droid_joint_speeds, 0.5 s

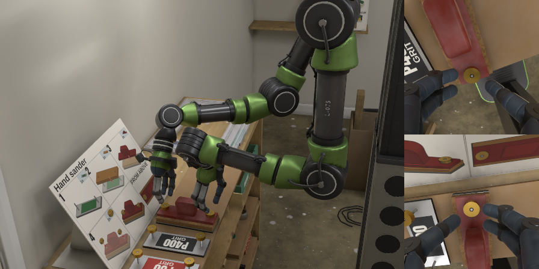R joints -32 21 72 34 -71 119, 524 124 957, 1 0 -100, -3 -100 0, 27, tips 0 -23 145, 12 22 146, -12 22 147. L joints -5 -9 109 39 -109 78, 380 128 953, 4 -1 -100, -45 -89 -1, 34, tips 0 26 145, 12 -25 146, -12 -25 146. Torso joints 794. Base. Camera 36 1272 1781, 27 -85 -45, -96 -29 -3

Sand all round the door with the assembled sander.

[0.24, -0.36, 0.78, -0.23, -0.13, 0.24, 0.77, 0.000, -0.002, 0.000, 0.000, 0.000, 0.000, 0.000, 0.000, 0.000, 0.48, -0.11, 0.34, -0.10, 0.06, 0.05, 0.38, 0.000, 0.025, -0.001, 0.000, -0.024, 0.000, 0.000, -0.024, 0.000, 0.000, 0.000, 0.000, 0.000]
